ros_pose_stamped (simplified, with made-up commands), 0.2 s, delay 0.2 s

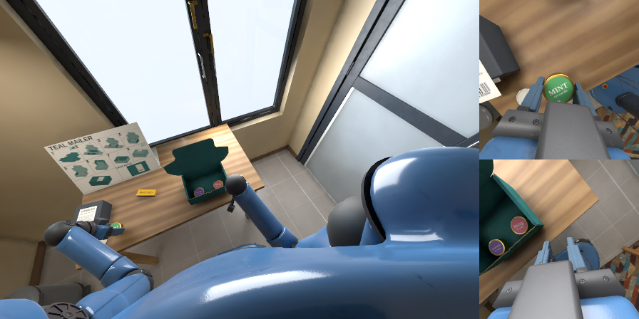R 411 -116 138, 32 -14 -94, -41 -91 0, 32. L 425 477 76, 22 -14 -97, -55 -84 -1, 57. Base. Camera 99 -21 862, 54 -17 -82, -30 -95 0
right_pose: {position: {x: 0.4111, y: -0.1163, z: 0.1379}, orientation: {x: 0.963, y: -0.205, z: 0.172, w: 0.037}}
right_gripper: {position: 0.0323}
left_pose: {position: {x: 0.4247, y: 0.4767, z: 0.0758}, orientation: {x: 0.950, y: -0.284, z: 0.126, w: 0.034}}
left_gripper: {position: 0.0573}
base: {forward: 0.0000, left: 0.0000, turn_left: 0.000}

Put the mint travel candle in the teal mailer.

right_pose: {position: {x: 0.4111, y: -0.1166, z: 0.1380}, orientation: {x: 0.963, y: -0.204, z: 0.172, w: 0.037}}
left_pose: {position: {x: 0.4498, y: 0.4005, z: 0.1308}, orientation: {x: 0.963, y: -0.235, z: 0.126, w: 0.029}}
left_gripper: {position: 0.0535}
base: {forward: 0.0000, left: -0.0001, turn_left: 0.000}
